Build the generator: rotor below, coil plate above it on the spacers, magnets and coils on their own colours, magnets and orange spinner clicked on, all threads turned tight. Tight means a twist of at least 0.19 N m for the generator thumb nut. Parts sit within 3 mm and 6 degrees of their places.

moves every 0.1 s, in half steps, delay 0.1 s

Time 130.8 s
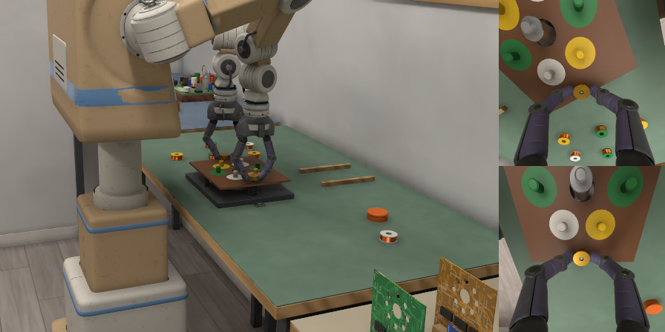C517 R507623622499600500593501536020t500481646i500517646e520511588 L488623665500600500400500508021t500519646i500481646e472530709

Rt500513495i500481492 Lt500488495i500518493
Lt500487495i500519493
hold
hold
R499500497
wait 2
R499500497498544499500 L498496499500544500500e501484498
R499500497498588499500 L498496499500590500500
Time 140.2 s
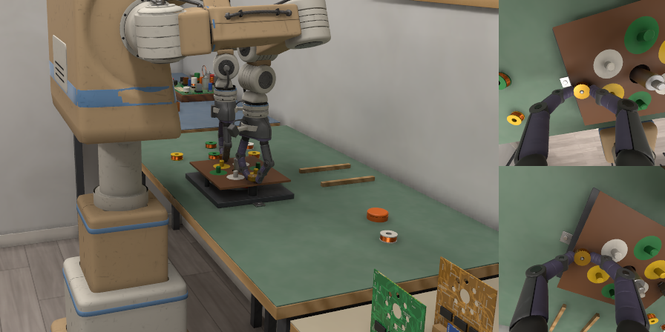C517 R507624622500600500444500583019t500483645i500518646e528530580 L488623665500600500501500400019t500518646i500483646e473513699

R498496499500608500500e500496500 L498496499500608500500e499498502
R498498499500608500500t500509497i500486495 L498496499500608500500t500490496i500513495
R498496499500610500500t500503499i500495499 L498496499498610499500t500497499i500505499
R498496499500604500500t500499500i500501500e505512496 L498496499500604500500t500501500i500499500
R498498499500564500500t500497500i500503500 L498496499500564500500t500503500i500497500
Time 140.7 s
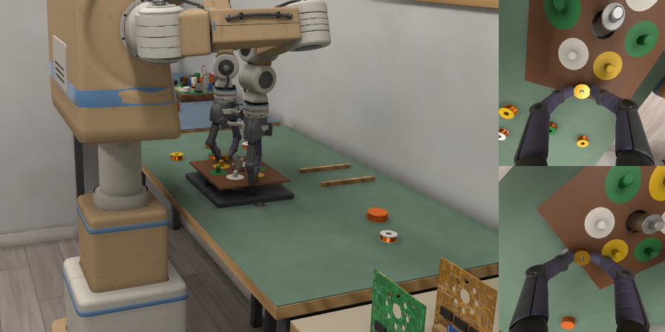C517 R507623622500600500539500592021t500481646i500518646e529531579 L488623665500600500417500445020t500519646i500482647e473511697

R498498499500516500500t500497500i500504500 L498496499500516500500t500504500i500496500
R498498499500458500500 L498498499500458500500
R496498498500414500500 L498498499500414500500i500498500
R496498500500394500500 L498498499500394500500
R498498499500392500500e493478510 L496498498500392500500i500499500
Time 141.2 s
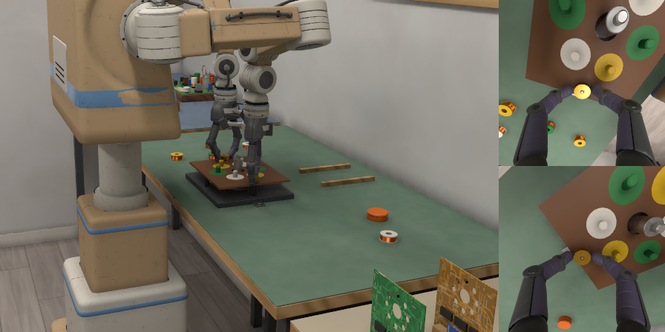C517 R507624622500600500497500600027t500478646i500522646e529530580 L488623665500600500447500415028t500523646i500478647e473513700

R498498499500390500500i500501500 L496498498501390498500
R498498499500390500500 L498498499501390498500
R498498499500390500500 L498498499500390500500
R498498499500392500500 L498498499500392500500t500501500
R496498498500392500500e494478508 L498498499500392500500
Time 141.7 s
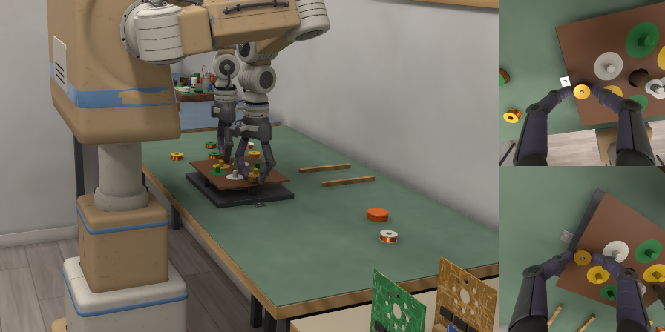C517 R507624622500600500413500549027t500478646i500522646e527525582 L488623665500600500545500411029t500523646i500477647e473519704

R496498498500392500500 L496498498500392500500
R497496501502392501500t500501499 L496498498500392500500
R496496507502390501500 L497498501500390500500e500514504
R493496517504390500500t500504498 L498498504500392500500
R489496526505386503500t500504499e487480516 L497498505500390500500
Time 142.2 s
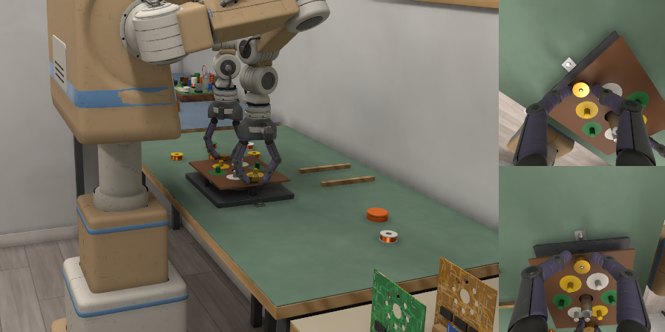C517 R510624617501600498411500453028t500477646i500522646e526519583 L489623664500600500600500493030t500524646i500477647e473523707

R481496533505386503500t500503499 L495498506500394500500
R493496505498500499500 L493498505498500499500
R513498480492532494500t500497501
Rt500497501
Rt500497501
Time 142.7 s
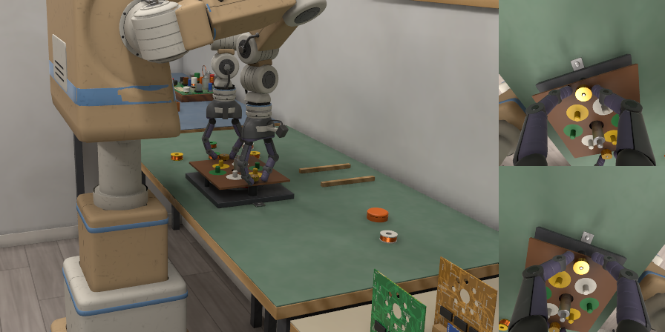C517 R510624618502600496427499432028t500479645i500523646e525517583 L488623665500600499599500513030t500524646i500477647e473525708

hold
Rt500496501i500501500 Lt500501500i500498500
R496498503502500501500t500495501i500502500 Lt500502500
R493498505507500504500t500495501 L499498502503500499500i500498500
R488498510506500505500t500496501 L500498500
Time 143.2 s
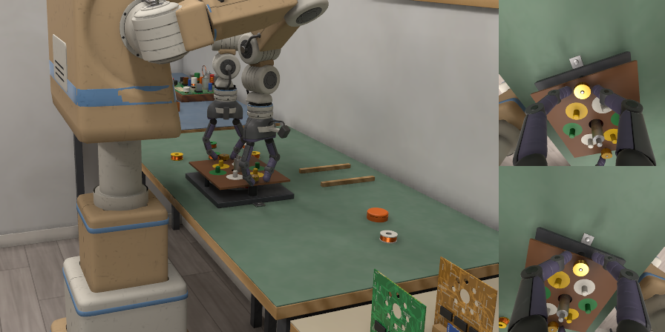C517 R510623618501600499427500432033t500474646i500524646e526517582 L488623665500600500599500513033t500525646i500476647e473525707

R485498512
R485500515
R486500513t500499500i500499500 Lt500499500i500501500
R490500506500472500500t500503499i500496499 L498498499500472500500
R495500502500430500500t500508498i500490497e493488510 L498498499500428500500
